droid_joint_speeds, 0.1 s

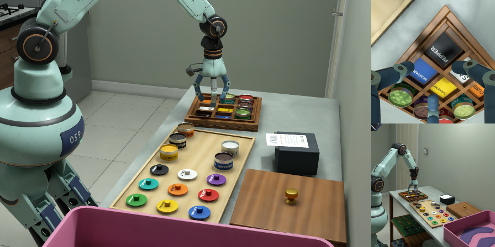R joints -28 35 96 -6 41 -75, 451 252 885, 1 1 -100, -30 95 0, 61, tips 0 -39 146, 34 19 146, -33 19 146. Torso joints 271. Base. Camera 764 -1198 1484, -25 87 -42, 96 27 0

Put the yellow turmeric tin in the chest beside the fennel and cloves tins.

[0.41, -0.26, 0.50, 0.11, -0.24, -0.40, 0.57, 0.000, 0.000, 0.000, 0.000, 0.000, 0.000, 0.000, 0.000, 0.000, 0.000, 0.000, 0.000, 0.00]
